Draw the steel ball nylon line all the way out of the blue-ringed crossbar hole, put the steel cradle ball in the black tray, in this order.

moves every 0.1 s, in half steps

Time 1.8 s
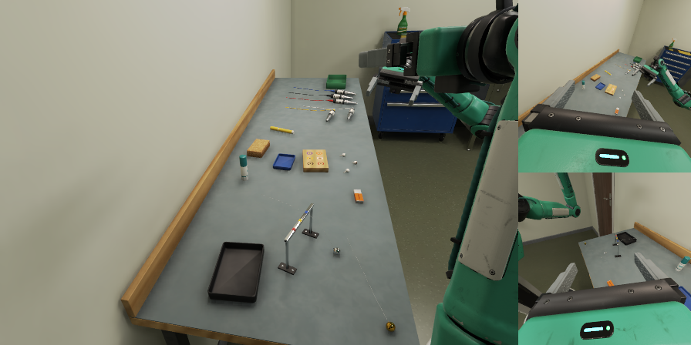C532 R587582465448530420415490552110e690619492 L547532364477525594597504523110e545602278

R504498499 L504498499
L502504502
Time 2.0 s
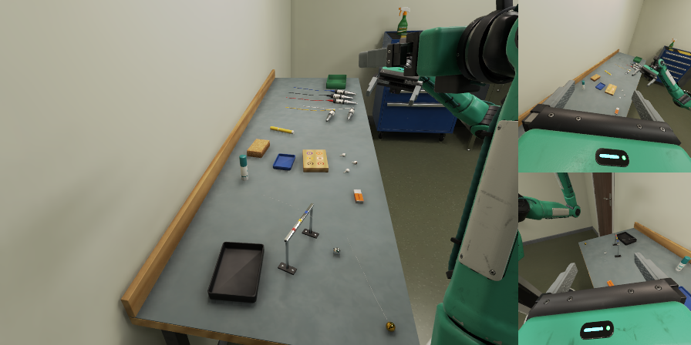C532 R587582465448530420415490552110e690619492 L547532364477525594597504523110e545602278

L501512504498498498500
L499528508494494497500
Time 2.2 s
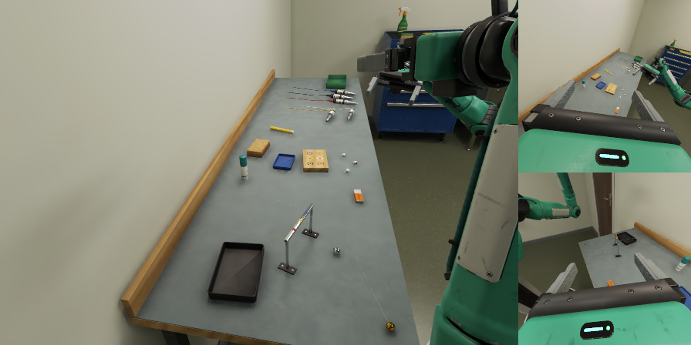C532 R587582465448530420415490552110e690619492 L546534365476527593597504524110e545603278

L496548513489490493500
L492568517487488492500
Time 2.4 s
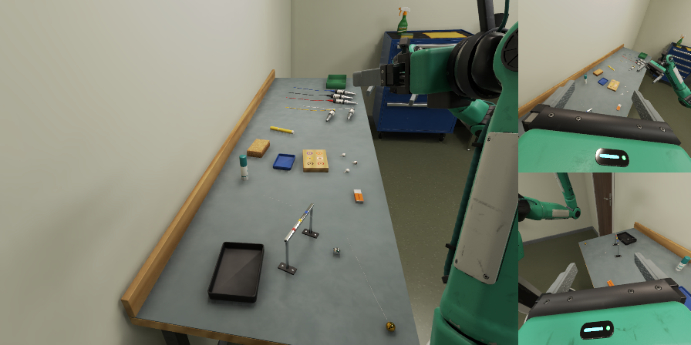C532 R587582465448530420415490552110e690619492 L546538366474530592596502527110e546605278

R502498500 L489584522483486490500
L487594524480484489500
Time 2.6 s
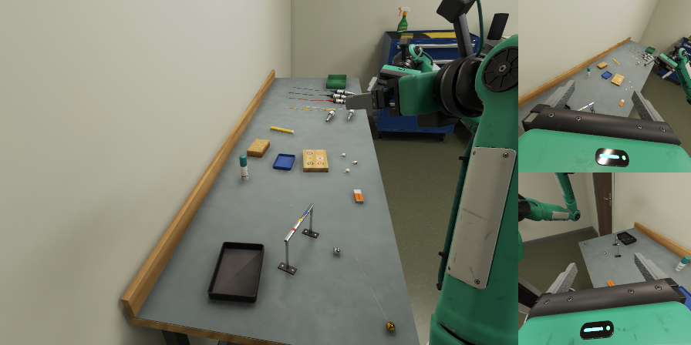C532 R587582465448530420415490552110e690619492 L544548368470537588595501531110e547609278

L489598524480484487487
L491596523480484489500
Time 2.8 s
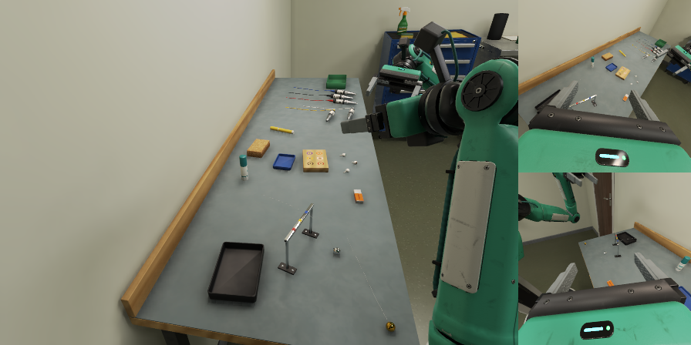C532 R587582465448530420415490552110e690619492 L542561372467546582592498539097e549613278

L493598521480484489487
L493600519480484489500
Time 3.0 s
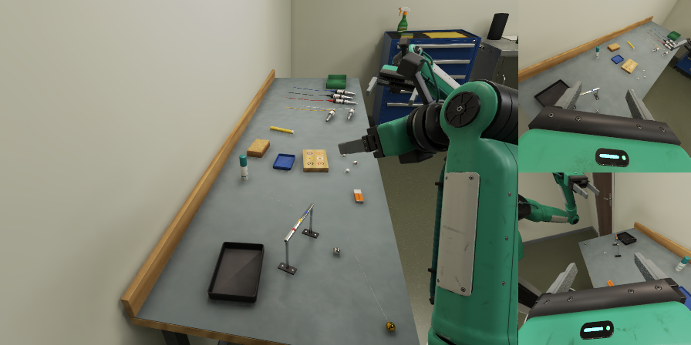C532 R587582465448530420415490552110e690619492 L541570373464552578590497543085e551616277

L494598519480484489487
L498598518480486489500
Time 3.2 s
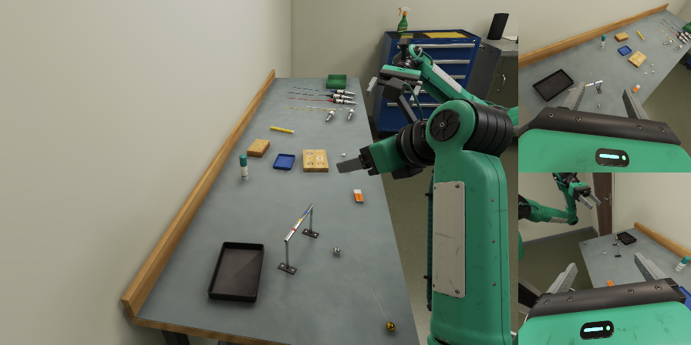C532 R587582465448530420415490552110e690619492 L540584376462561570587497550072e553618275

L498596518482486488488
L500596516483486490500
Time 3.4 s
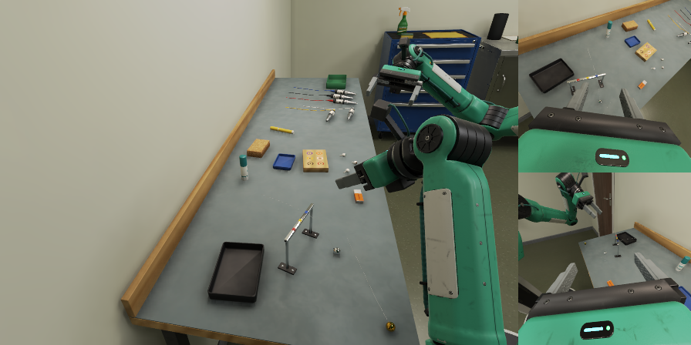C532 R587582465448530420415490552110e690619492 L539595378461567563584496555060e555619274

L504598516483486490487
L506600513483486490500
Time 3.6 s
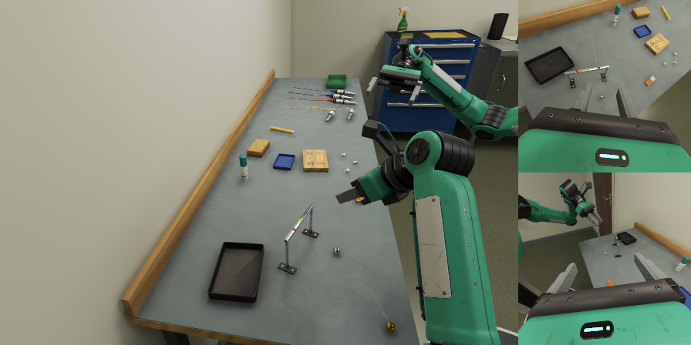C532 R587582465448530420415490552110e690619492 L540606380461573556580497559047e556620274

L506598513485486490495
L510596511485486490500
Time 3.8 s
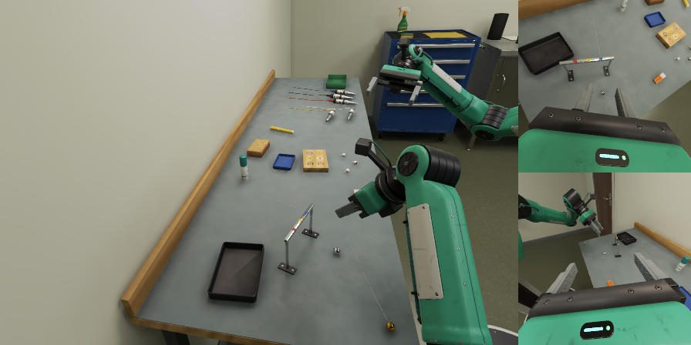C532 R587582465448530420415490552110e690618492 L540618382461577550577498564042e557621274

L512594511485488492500
L511584509487490494500
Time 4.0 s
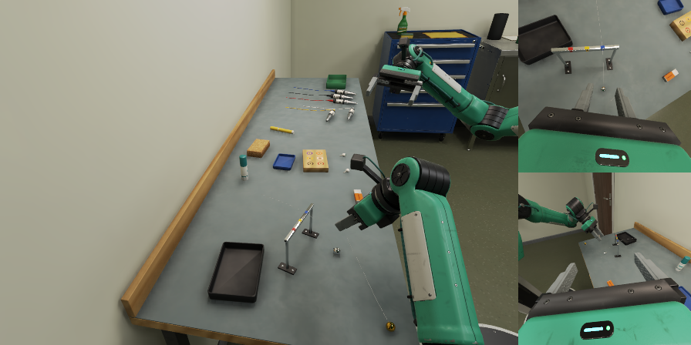C532 R587582465448530420415490552110e690618492 L541626382461580545575499567042e557624275

L513572506489492493500
L510552503493494495500
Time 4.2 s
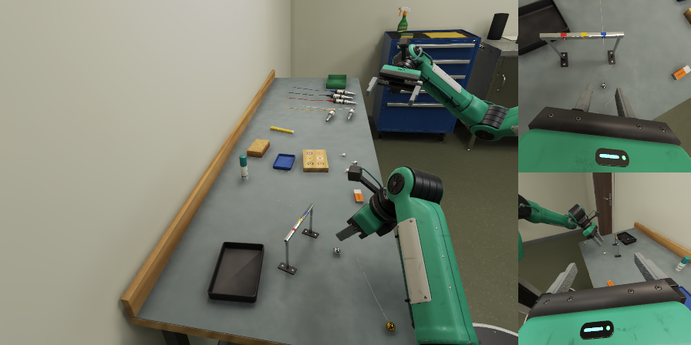C532 R587582465448530420415490552110e690618492 L542636383462584539572500569042e559627277

L508530501495496497500
L506514501
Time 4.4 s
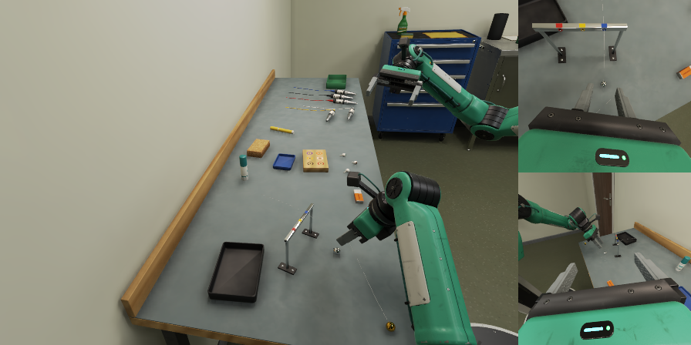C532 R587582465448530420415490552110e690619492 L543638383462585538571500570042e559628277

hold
hold
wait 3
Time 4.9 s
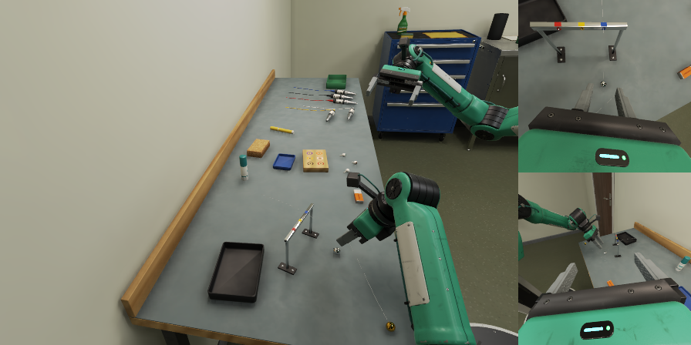C532 R587582465448530420415490552110e690619492 L543639384462585538571500570042e560629278

L504496499
hold
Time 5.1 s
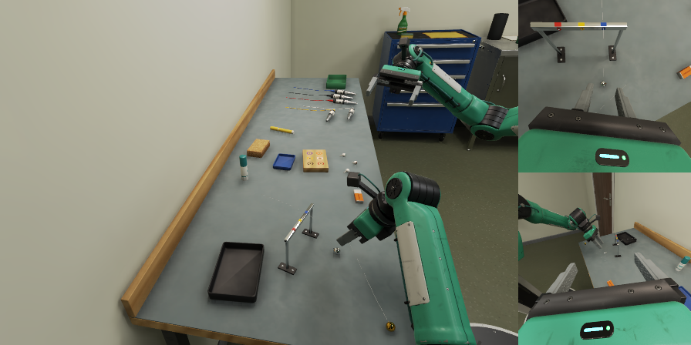C532 R587582465448530420415490552110e690619492 L543639384462585538571500570042e559629278

L504496499
hold
hold
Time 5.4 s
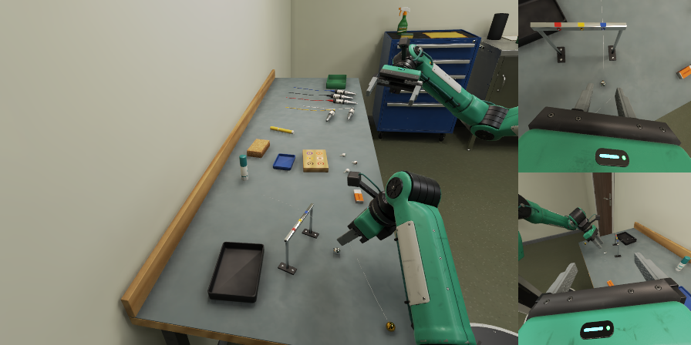C532 R587582465448530420415490552110e690619492 L543638384462585538571500570042e559629278

L500506500
L496516503
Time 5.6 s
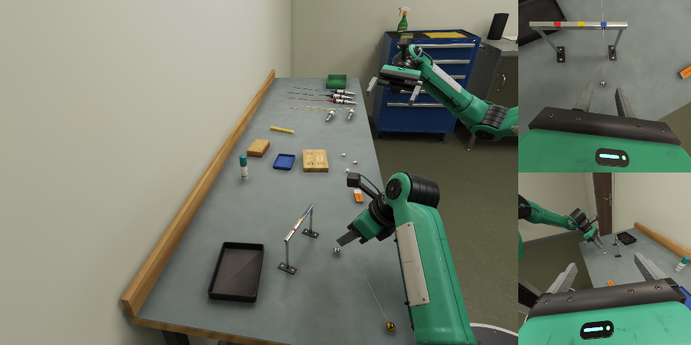C532 R587582465448530420415490552110e690619492 L543640384462585538571500570042e560629278

L493530507
L491540509
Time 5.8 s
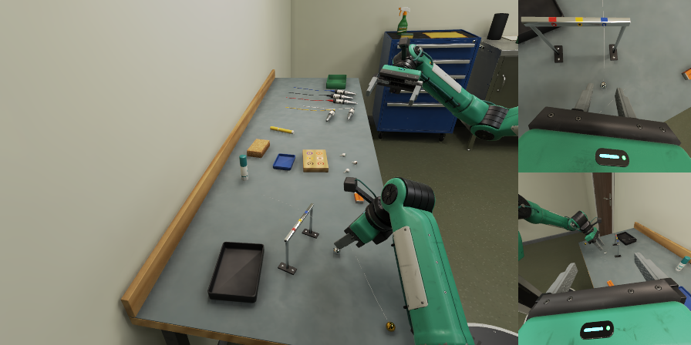C532 R587582465448530420415490552110e690619492 L542644385462585538571500570042e561630277

L491540509
L491534509
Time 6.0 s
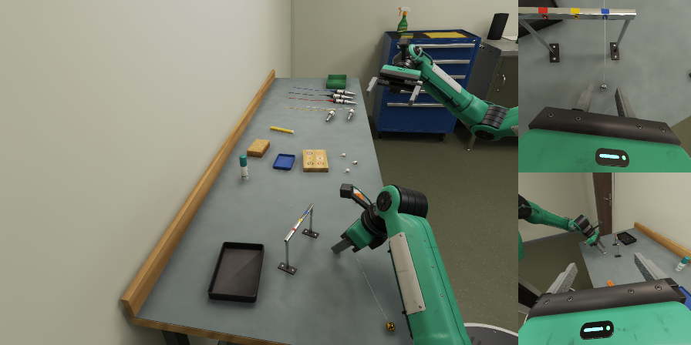C532 R587582465448530420415490552110e690619492 L541647386462585538571500570042e562632277

L493530509
L493530509500498500500
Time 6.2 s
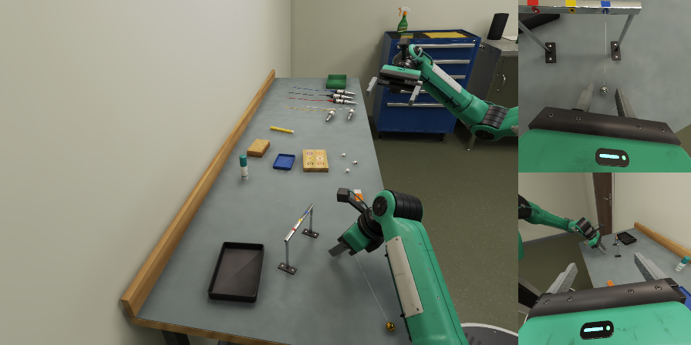C532 R587582465448530420415490552110e690619492 L540651387462585538571500570042e563633278

L495524507
L497516505
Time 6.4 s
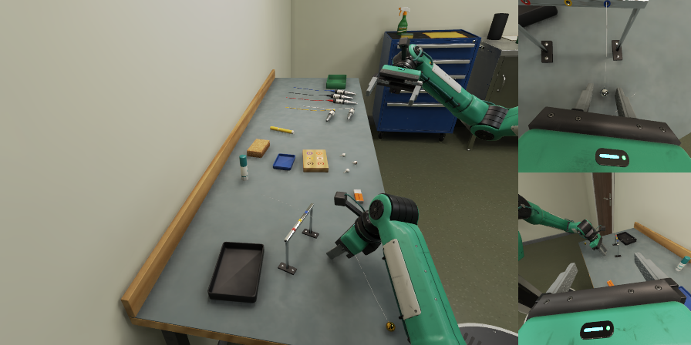C532 R587582465448530420415490552110e690619492 L538654388462585537571500571042e564634278

L500508502
hold
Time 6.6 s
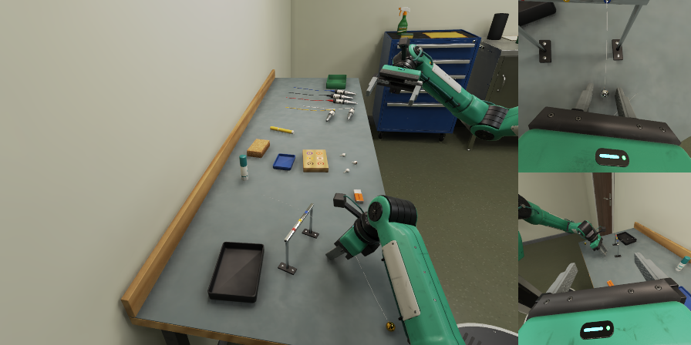C532 R587582465448530420415490552110e690619492 L538655388462585538571500571042e564635278

hold
L502498500500500500460
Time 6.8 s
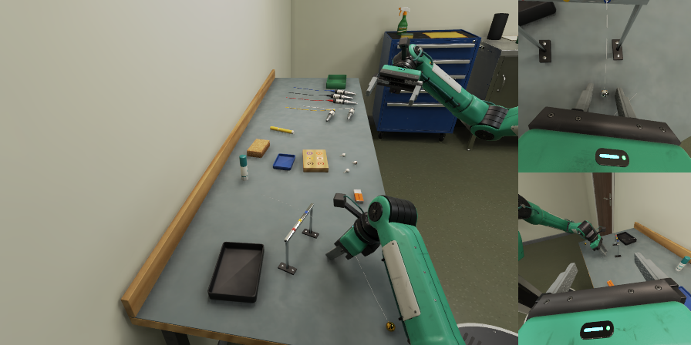C532 R587582465448530420415490552110e690619492 L538655388462585538571500571040e564635278

L502498500500500500460
L502498500500500500470
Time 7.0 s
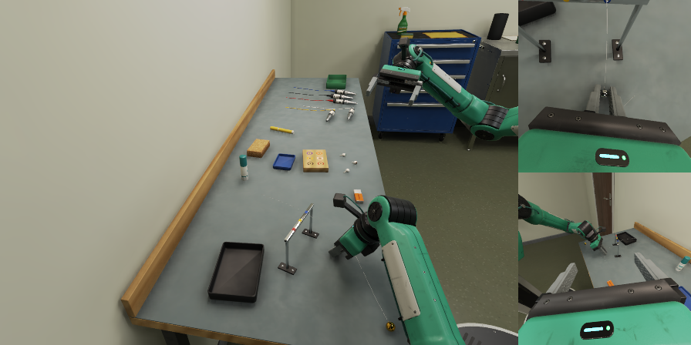C532 R587582465448530420415490552110e690619492 L538655388462585537571500571016e564635278

hold
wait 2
L503490494
